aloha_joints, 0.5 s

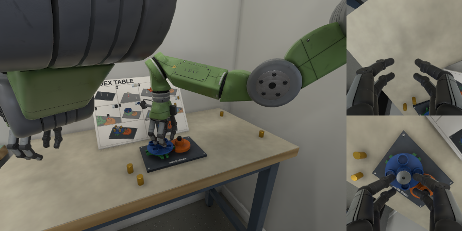R joints -25 -17 52 67 135 126 -139, 427 -34 887, 0 0 -100, 49 -87 0, 37, tips 18 -27 147, 18 27 147, -18 26 146, -18 -27 147. L joints 15 8 38 57 133 130 -104, 542 322 922, 0 0 -100, 74 -67 0, 43, tips 18 30 146, 18 -30 146, -18 -30 146, -18 30 146. Torso joints 807. Base. Camera -24 217 1183, 78 -51 -37, -56 -83 -3
[0.264, 0.145, 0.668, 0.997, 2.320, 2.275, -1.824, 0.34, 0.018, 0.030, 0.146, 0.018, -0.030, 0.146, -0.018, -0.030, 0.146, -0.018, 0.030, 0.146, -0.440, -0.302, 0.904, 1.164, 2.364, 2.202, -2.420, 0.30, 0.018, -0.027, 0.147, 0.018, 0.027, 0.147, -0.018, 0.026, 0.146, -0.018, -0.027, 0.147, 0.807, 0.000, 0.000, 0.000]

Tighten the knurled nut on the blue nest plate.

[0.264, 0.145, 0.668, 0.998, 2.319, 2.275, -1.824, 0.35, 0.018, 0.030, 0.146, 0.018, -0.030, 0.147, -0.018, -0.030, 0.147, -0.018, 0.030, 0.147, -0.427, -0.313, 0.940, 1.128, 2.375, 2.185, -2.705, 0.29, 0.018, -0.027, 0.147, 0.018, 0.026, 0.147, -0.018, 0.027, 0.146, -0.018, -0.026, 0.146, 0.807, 0.000, 0.000, 0.000]
